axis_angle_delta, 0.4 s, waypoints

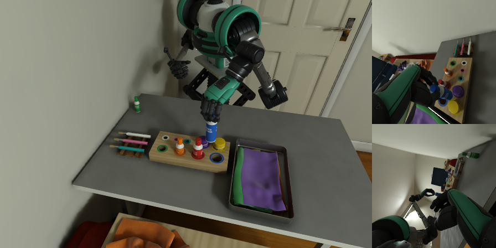R 215 53 166, -39 78 48, 85 51 -14, 18, tips 15 30 125, 21 63 125, 4 63 125, -13 63 121, -28 66 110. L 338 501 190, 0 -2 -100, -99 -12 0, 14, tips 15 -32 124, 22 -60 125, 4 -62 125, -13 -55 121, -28 -57 109. Base. Camera 685 1017 630, -35 -71 -61, -90 43 1

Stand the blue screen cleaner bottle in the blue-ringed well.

right position: 0.0 0.1 0.1; rotation: -0.72 -0.69 -0.06 0.2; thumb: 0.0 0.0 0.0; index: 0.0 0.0 0.0; middle: 0.0 0.0 0.0; ring: 0.0 -0.1 0.0; little: 0.0 -0.1 0.0
left position: -0.5 4.7 -2.0; rotation: 0.97 0.25 -0.02 0.3; gripper: 0.0; thumb: 0.2 -1.8 -0.6; index: -0.1 1.1 -0.4; middle: 0.0 0.7 -0.3; ring: 0.0 -0.1 0.0; little: 0.0 -0.1 0.0
base: 0.0 0.0 0.0
